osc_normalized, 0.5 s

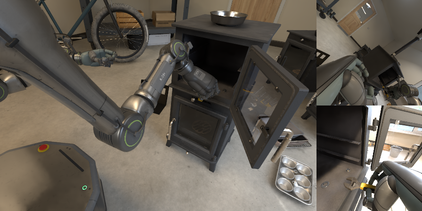R 691 -384 525, 44 1 -90, 2 -100 0, 5, tips 21 39 128, 22 70 130, 7 53 75, -12 51 67, -26 50 60. L 580 72 602, 0 -100 0, -100 0 1, 19, tips 20 -30 128, 20 -82 130, 7 -51 88, -12 -48 78, -26 -47 71. Camera 55 -580 921, 66 46 -59, 59 -81 3

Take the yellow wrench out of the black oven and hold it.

[-0.296, 0.287, 0.111, 0.022, -0.013, 0.515, 1.00, 0.000, 0.000, 0.000, 0.000, 0.000, 0.000, 0.000, 0.000, 0.000, 0.000, 0.000, 0.000, 0.000, 0.000, 0.000, 0.000, 0.000, 0.000, 0.000, 0.000, 0.000, 0.66, 0.000, 0.000, 0.000, 0.000, 0.000, 0.000, 0.000, 0.000, 0.000, 0.000, 0.000, 0.000, 0.000, 0.000, 0.000]
